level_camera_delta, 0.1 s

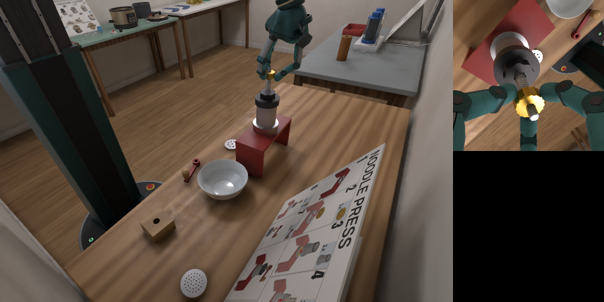R 102 239 604, -27 96 9, -91 -28 31, 27, tips 0 -22 152, 19 11 152, -19 11 152. Base. Camera 526, -3 64 77, 100 5 0

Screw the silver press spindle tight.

R499500500500546500485t500510496i485492493m513493494 B500500500
